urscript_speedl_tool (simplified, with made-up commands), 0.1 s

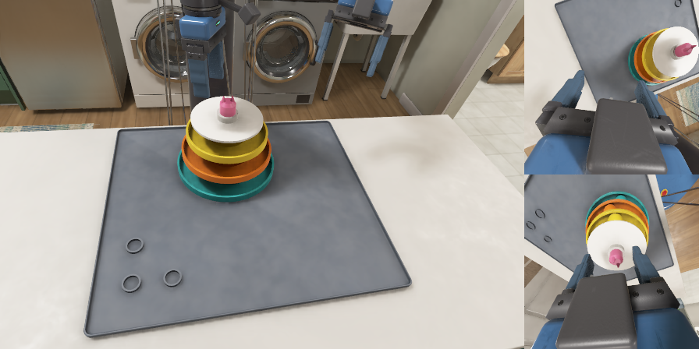R -69 340 548, 8 99 -10, 23 8 97, 72. L 196 300 591, -18 86 -47, -94 0 34, 94. Base. Camera 567, 7 73 67, 100 -10 0

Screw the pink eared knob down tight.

right: speedl(in_tool([0.219, 0.029, 0.038, -0.13, 0.10, -0.54]), a=5)
right: rq_move(1)
left: speedl(in_tool([0.000, 0.000, 0.000, 0.00, 0.00, 0.00]), a=5)
left: rq_move(0)
set_base([0.000, 0.000, 0.00])
